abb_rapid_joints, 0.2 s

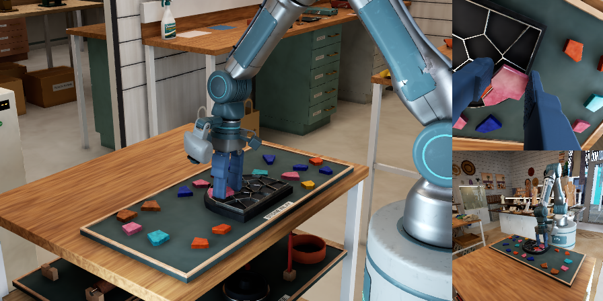R joints 14 28 115 13 35 -7, 522 -93 947, 5 13 -99, 29 95 14, 45. Torso joints 210. Base. Camera 134 1070 1516, 29 -89 -35, -95 -30 -1
MoveAbsJ [13.7,28.4,115.5,13.4,35.1,-7.4], vmax, fine, tool0;
g_MoveTo 45.0;
Set_torso [210.5];
Set_base [0.0,0.0,0.0];

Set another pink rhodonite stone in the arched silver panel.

MoveAbsJ [13.9,28.4,115.8,13.0,34.3,-4.0], vmax, fine, tool0;
g_MoveTo 33.9;
